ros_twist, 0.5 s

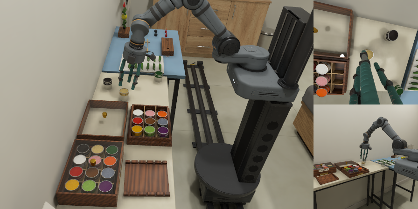R 662 88 102, 18 1 -98, 78 -61 13, 57. Base. Camera 560 1183 802, -4 -80 -60, -100 -1 7

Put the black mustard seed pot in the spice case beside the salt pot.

twist: {linear: {x: 0.170, y: -0.157, z: -0.010}, angular: {x: 0.04, y: 0.00, z: -0.34}}
gripper: {position: 0.057}
cmd_vel: {linear: {x: 0.000, y: 0.000}, angular: {z: 0.000}}
